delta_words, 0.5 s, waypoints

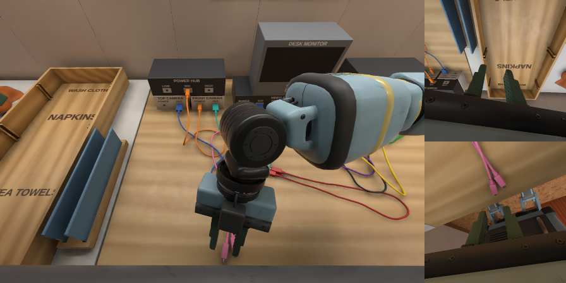R 23 360 49, -12 86 -49, 97 0 -25, 29. L -390 202 252, 7 96 26, -97 1 26, 32. Base. Head 0 53. Camera 436, 0 80 60, 100 0 0

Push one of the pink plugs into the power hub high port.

R left 2 down 52 near 13 cw 1 close 3 L right 0 tipaway 0 B500500500 E500499
